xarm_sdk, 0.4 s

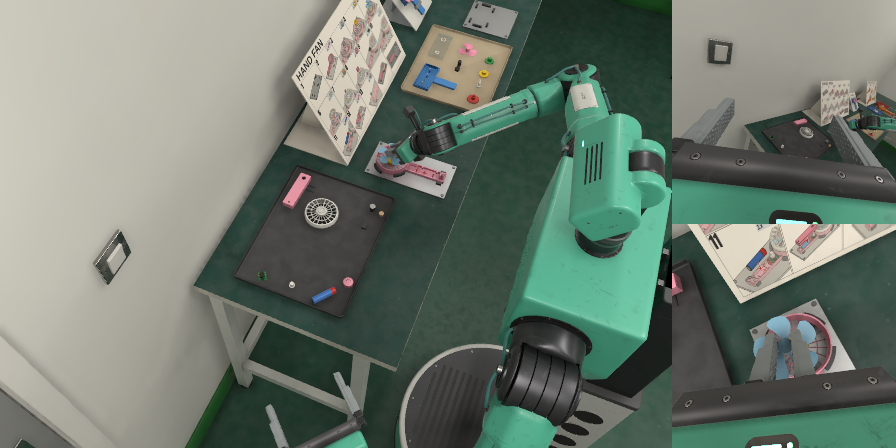R 542 -436 83, 63 -20 -76, -30 -96 0, 17. L 417 417 476, 73 -69 -7, -67 -73 13, 110. Base. Camera 252 718 1526, 20 -50 -84, -92 -38 1
right.set_servo_cartesian([542.2, -436.2, 83.0, 179.8, -40.9, -17.1])
right.set_gripper_position(128)
left.set_servo_cartesian([417.1, 416.9, 475.5, 119.3, -81.7, 17.6])
left.set_gripper_position(850)
base.move(0.0, 0.0, 0.0)

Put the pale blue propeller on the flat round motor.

right.set_servo_cartesian([541.7, -452.8, 65.4, 179.9, -40.9, -16.1])
right.set_gripper_position(1)
left.set_servo_cartesian([417.4, 417.0, 475.4, 119.3, -81.7, 17.6])
